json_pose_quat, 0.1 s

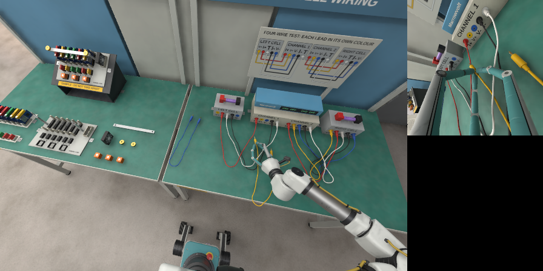R 684 -198 39, 85 32 -43, -40 -15 -90, 6, tips 0 -8 199, 9 4 199, -9 4 199. Base. Camera 230 4 889, 47 10 -88, 20 -98 -1
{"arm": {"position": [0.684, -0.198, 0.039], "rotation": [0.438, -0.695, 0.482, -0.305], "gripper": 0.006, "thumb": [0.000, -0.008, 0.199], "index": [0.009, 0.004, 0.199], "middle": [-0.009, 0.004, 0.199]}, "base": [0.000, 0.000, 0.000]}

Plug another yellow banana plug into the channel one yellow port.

{"arm": {"position": [0.684, -0.198, 0.042], "rotation": [0.446, -0.690, 0.477, -0.312], "gripper": 0.000, "thumb": [0.000, -0.007, 0.198], "index": [0.005, 0.003, 0.198], "middle": [-0.006, 0.004, 0.198]}}
